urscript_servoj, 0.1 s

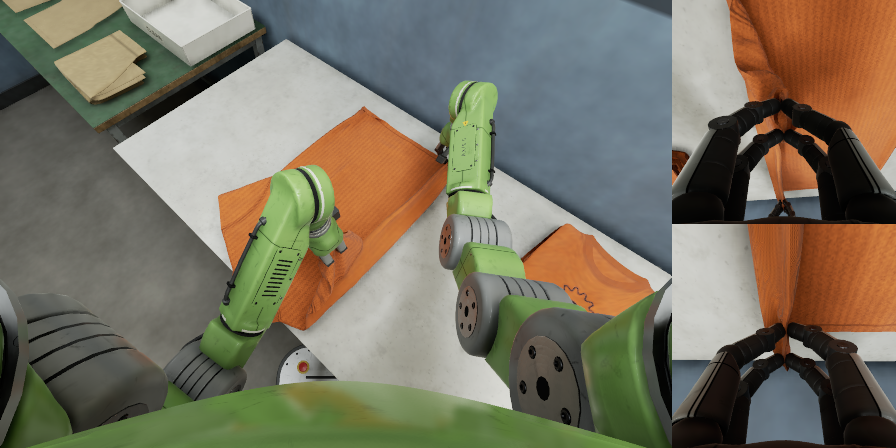R joints 9 29 13 60 137 107 87, 659 -330 78, 22 -20 -96, 65 76 -1, 0, tips 18 -5 148, 18 10 148, -18 7 148, -18 -8 148. L joints -32 -38 67 94 118 152 9, 354 21 159, 12 -10 -99, 77 64 2, 0, tips 19 4 148, 18 -11 148, -18 -7 148, -18 7 148. Torso joints 747. Base. Head 0 63. Camera 97 -1 774, 45 0 -89, 0 -100 0
servoj([0.1579, 0.5144, 0.2314, 1.0471, 2.3877, 1.8657, 1.5109]) # right
rq_move(255) # right
set_thumb([0.018, -0.005, 0.148]) # right
set_index([0.018, 0.010, 0.148]) # right
set_middle([-0.018, 0.007, 0.148]) # right
set_ring([-0.018, -0.008, 0.148]) # right
servoj([-0.5561, -0.6625, 1.1668, 1.6461, 2.0615, 2.6505, 0.1587]) # left
rq_move(255) # left
set_thumb([0.019, 0.004, 0.148]) # left
set_index([0.018, -0.011, 0.148]) # left
set_middle([-0.018, -0.007, 0.148]) # left
set_ring([-0.018, 0.007, 0.148]) # left
set_torso([0.747])
set_base([0.000, 0.000, 0.0000])
set_head([-0.0007, 1.1007])

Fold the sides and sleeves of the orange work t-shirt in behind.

servoj([0.1311, 0.5968, 0.1499, 1.0098, 2.3933, 1.8363, 1.5607]) # right
set_thumb([0.019, 0.016, 0.137]) # right
set_index([0.018, -0.019, 0.133]) # right
set_middle([-0.018, -0.019, 0.133]) # right
set_ring([-0.018, 0.019, 0.133]) # right
servoj([-0.4401, -0.6621, 1.2946, 1.4308, 2.1356, 2.6214, -0.0147]) # left
set_thumb([0.019, -0.015, 0.137]) # left
set_index([0.018, 0.018, 0.133]) # left
set_middle([-0.018, 0.021, 0.133]) # left
set_ring([-0.018, -0.021, 0.132]) # left
set_base([0.000, 0.000, 0.0001])
